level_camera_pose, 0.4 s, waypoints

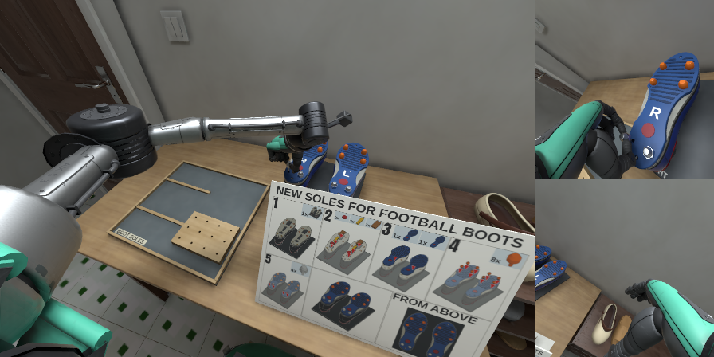R 463 4 208, 0 100 0, 34 0 94, 96, tips 15 -12 123, 21 106 124, 4 106 125, -13 107 122, -28 104 102. L 43 400 446, 0 100 0, 46 0 -89, 4, tips 19 -33 107, 19 -59 108, 6 -45 63, -10 -43 56, -22 -42 51. Base. Head 20 39. Camera 555, -3 70 71, 100 4 0
R616501302500600500534500594096t500500500i500500500m500500500r500500500l500500500 L511600361500600500546500411004t500500500i500500500m500500500r500500500l500500500 B500500500 E500500

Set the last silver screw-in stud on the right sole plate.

L511602362500600500546500411000t500494498i501509495m500501501
